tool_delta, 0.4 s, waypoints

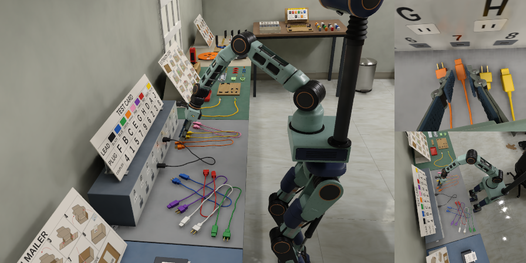R -143 921 1619, -42 91 -4, -10 0 100, 29. Base. Camera 968, -3 48 87, 100 7 0

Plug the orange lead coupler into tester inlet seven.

R493500520499500500500
